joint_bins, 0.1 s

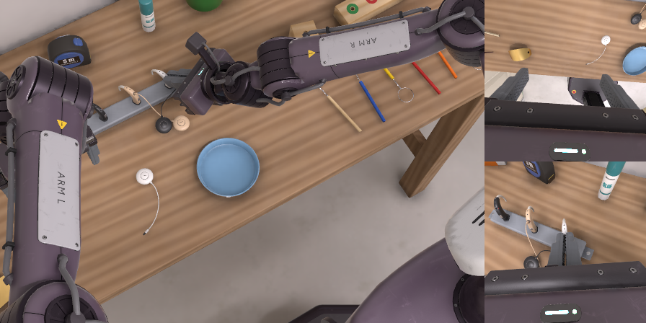R joints 88 9 -118 74 -24 -23 -57, 661 74 54, 65 34 -68, 46 -89 0, 3. L joints -38 140 33 92 -72 36 128, 515 335 253, 0 0 -100, 0 -100 0, 110. Torso joints 707. Camera 59 342 1336, 29 -21 -93, -50 -86 4

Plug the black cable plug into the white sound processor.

128 128 128 129 127 128 128 36 128 128 128 128 128 128 128 255 128
